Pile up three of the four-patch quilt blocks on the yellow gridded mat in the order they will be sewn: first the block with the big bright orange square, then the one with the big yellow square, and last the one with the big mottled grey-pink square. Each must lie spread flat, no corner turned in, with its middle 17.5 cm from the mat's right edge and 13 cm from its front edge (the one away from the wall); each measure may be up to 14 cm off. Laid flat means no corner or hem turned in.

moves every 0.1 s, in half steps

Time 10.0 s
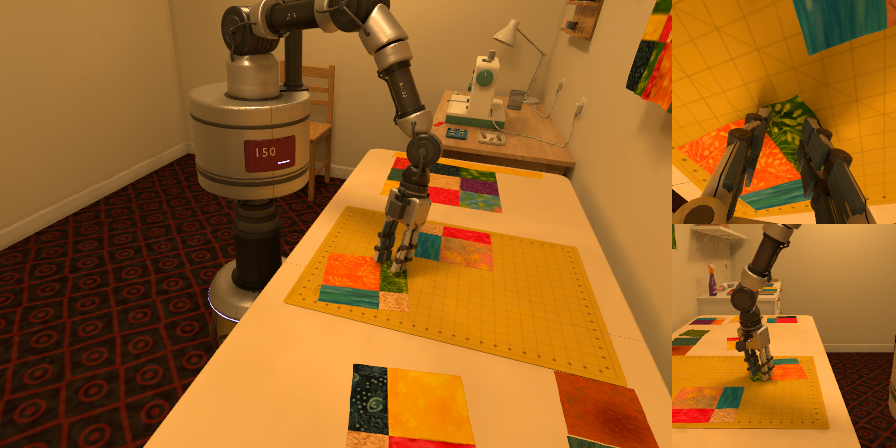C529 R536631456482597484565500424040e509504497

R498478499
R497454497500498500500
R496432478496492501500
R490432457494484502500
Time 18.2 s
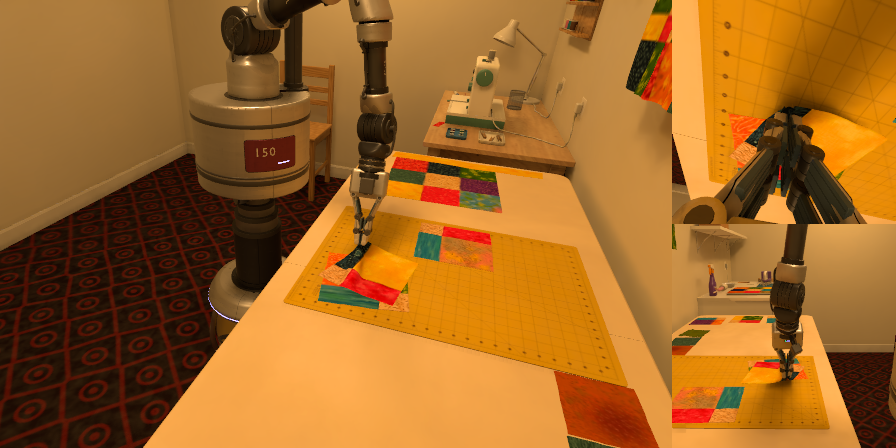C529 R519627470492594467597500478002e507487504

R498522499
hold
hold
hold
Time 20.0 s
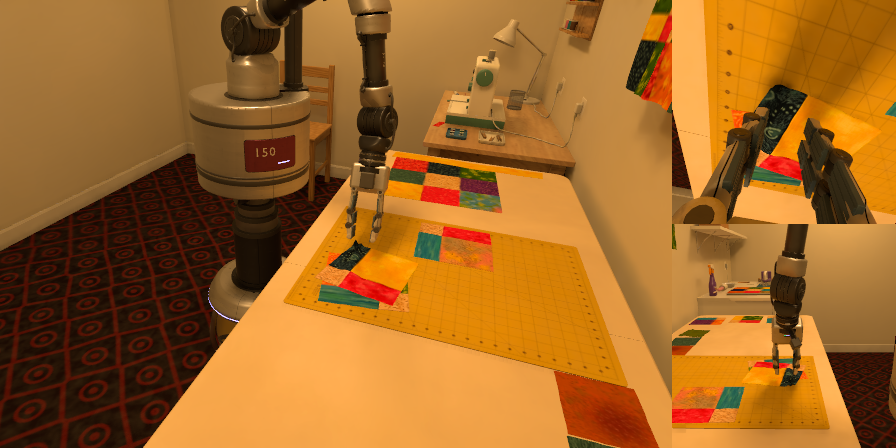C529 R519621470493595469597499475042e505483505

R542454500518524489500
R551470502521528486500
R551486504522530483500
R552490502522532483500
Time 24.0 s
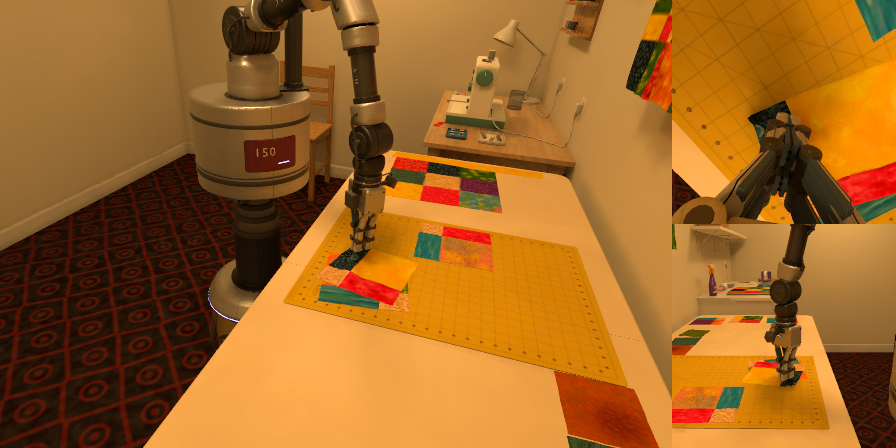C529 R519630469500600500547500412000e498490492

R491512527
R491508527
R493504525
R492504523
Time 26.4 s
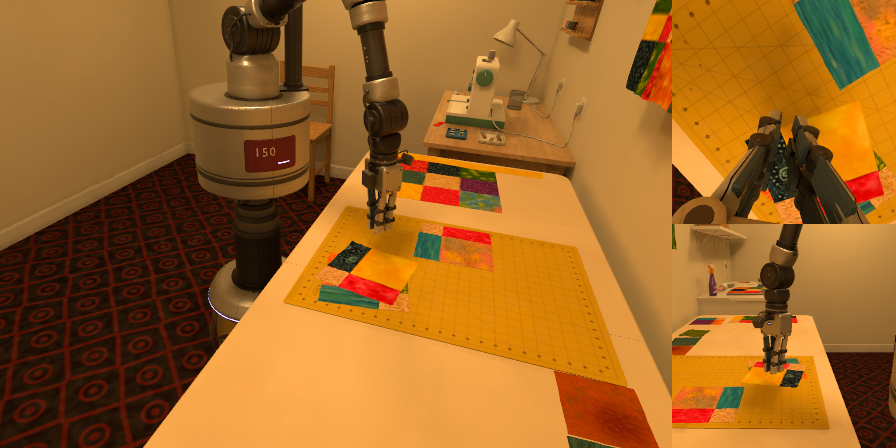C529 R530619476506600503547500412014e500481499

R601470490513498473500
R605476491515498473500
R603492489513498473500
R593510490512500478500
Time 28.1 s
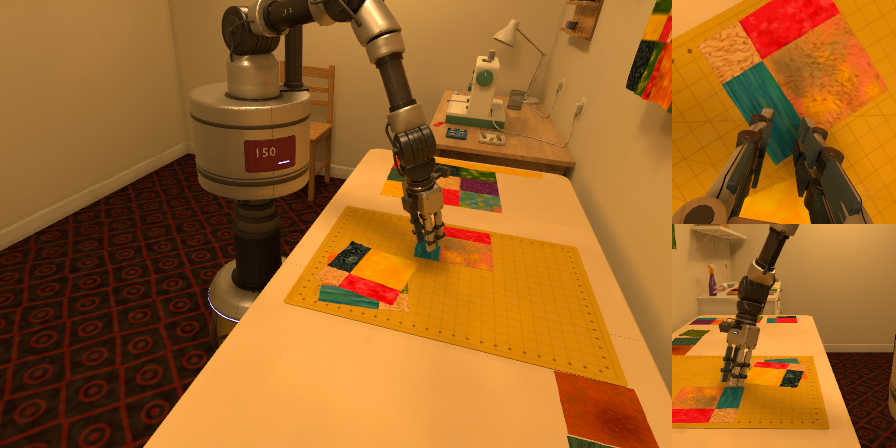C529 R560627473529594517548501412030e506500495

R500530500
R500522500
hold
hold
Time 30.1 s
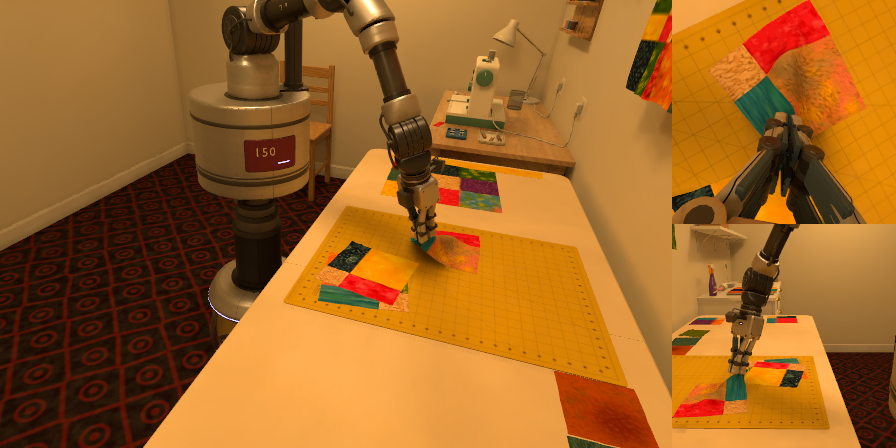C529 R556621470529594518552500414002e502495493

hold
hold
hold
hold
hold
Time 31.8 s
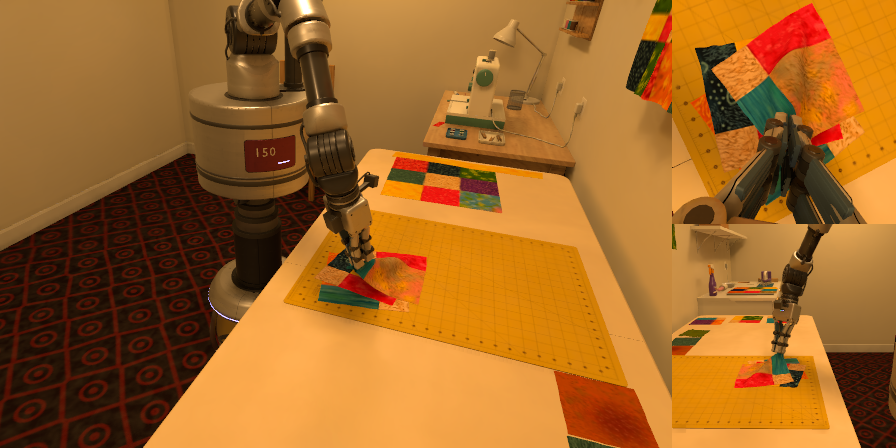C529 R516619438528594520558500418002e476497475

R427528455500504500500
R442532465499504502500
R462534478
R478534488
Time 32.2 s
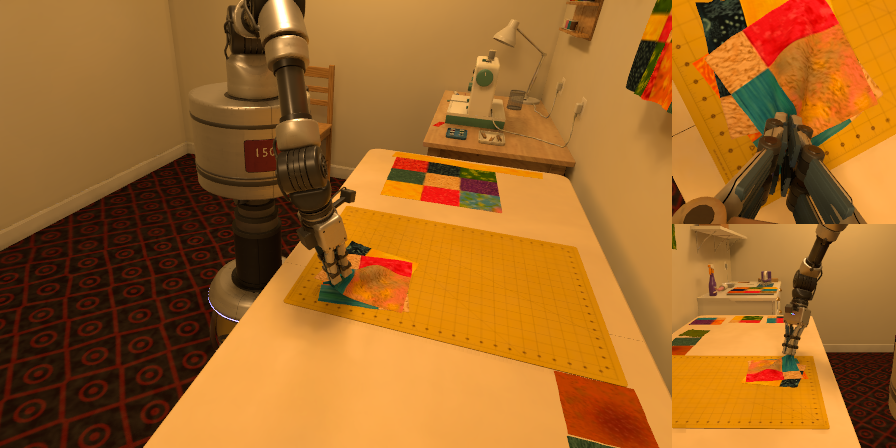C529 R504625431528594519556500417002e469503470

R492534494500502500500
R498534499
R500522500
hold
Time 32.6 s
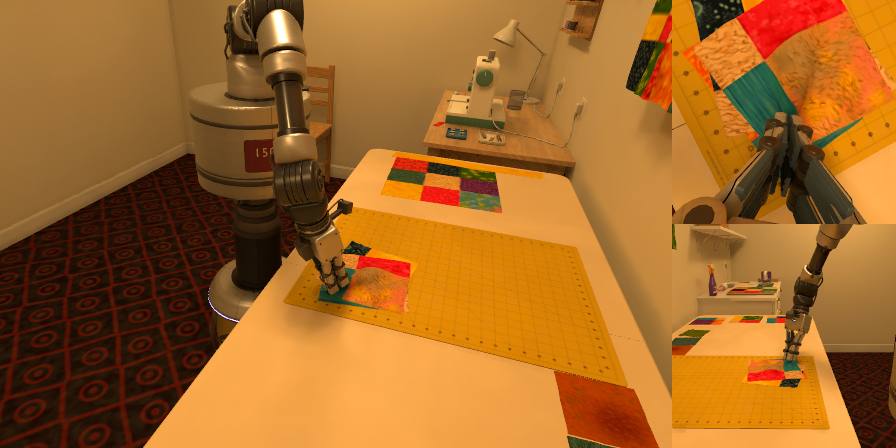C529 R503631431529594519555500417002e469508469

hold
hold
R500500500500500500540
hold
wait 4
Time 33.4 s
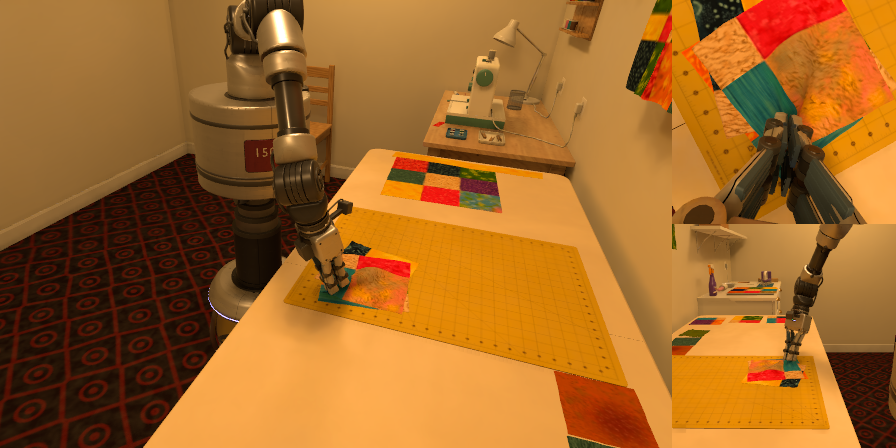C529 R503631431529594519555500416003e469508469

hold
hold
hold
hold
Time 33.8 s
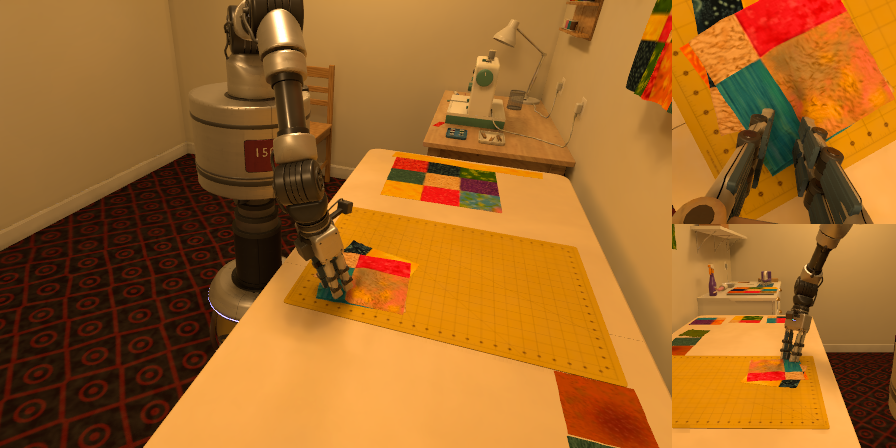C529 R503631431529594519555500416034e469508469

hold
hold
R500488500
R500464500
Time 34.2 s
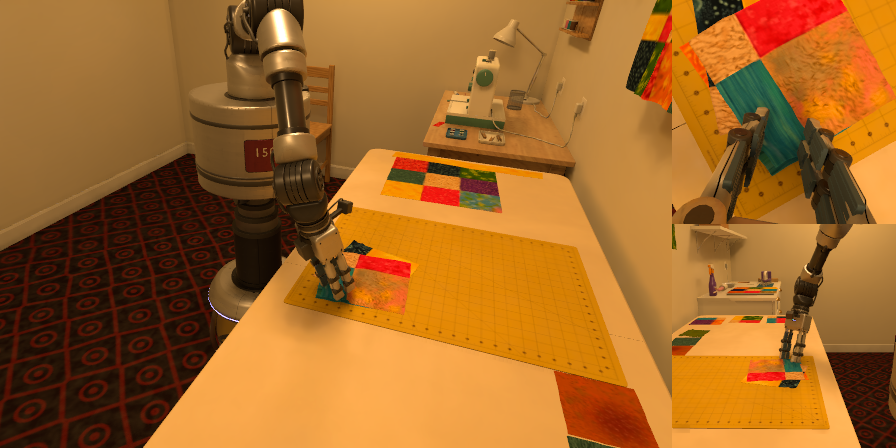C529 R503630431529594519555500416042e469507469

R500434500
R500412500
R497400505
R495390512
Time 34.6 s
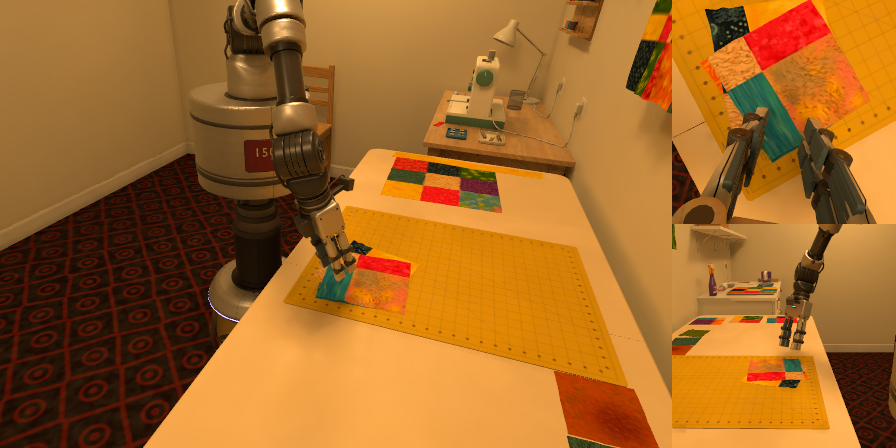C529 R503616431529594519555500416042e468495472

R492386517
R492386517
R492400515
R493420512
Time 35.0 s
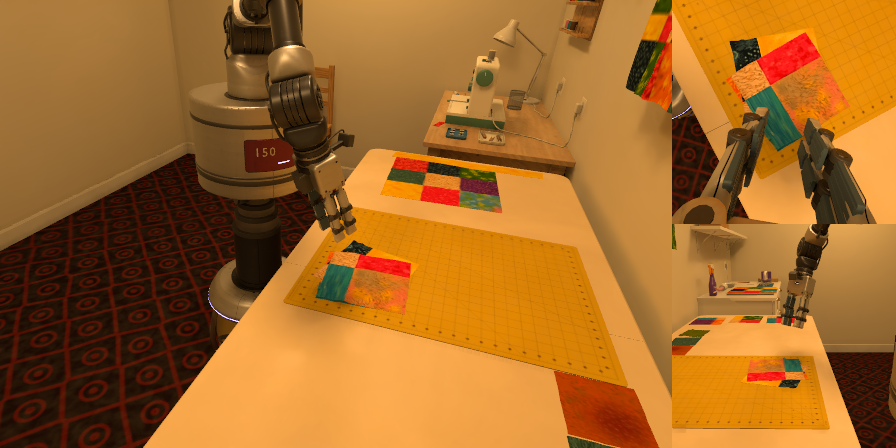C529 R501595434529594518555499416042e465478479

R495448510
R499476504
hold
R502500499
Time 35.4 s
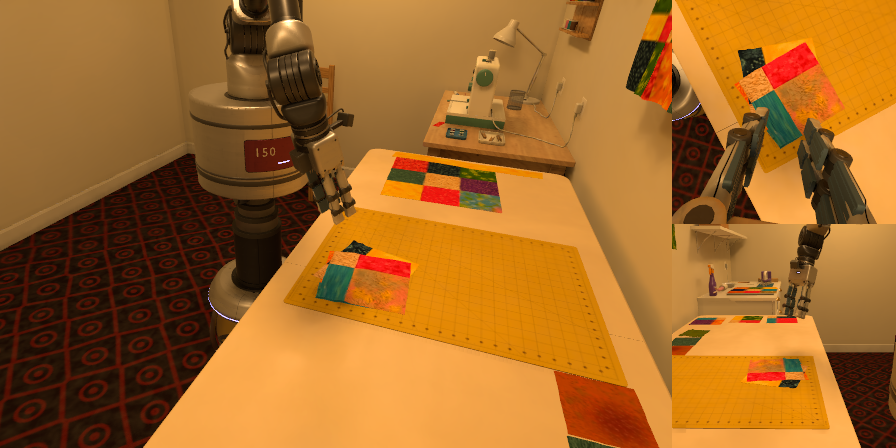C529 R501588435529594519555500416042e464474482

hold
hold
hold
hold
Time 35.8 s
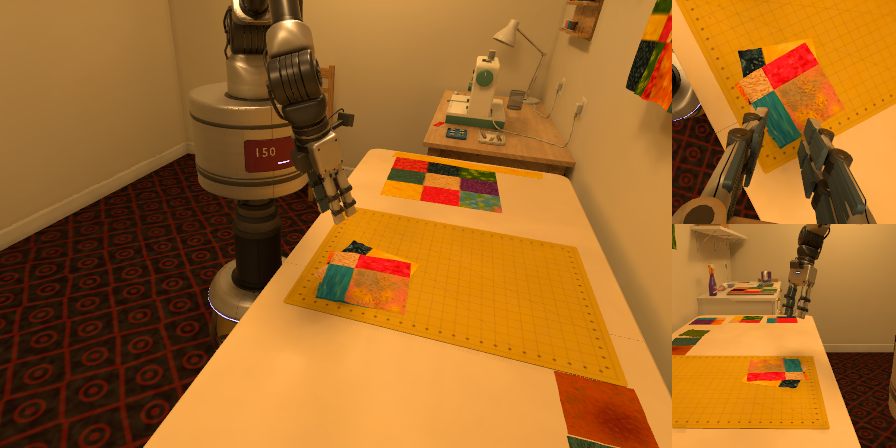C529 R501588435529594519555500416042e464474482

hold
hold
hold
hold
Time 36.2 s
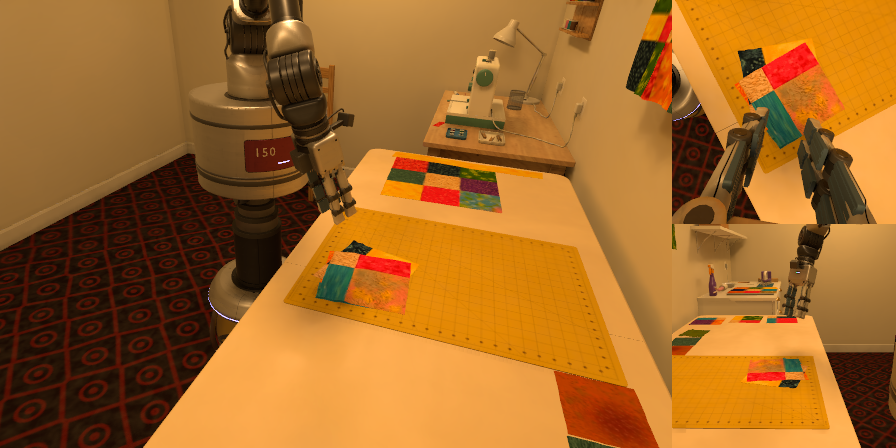C529 R501588435529594519555500416042e464474482

done
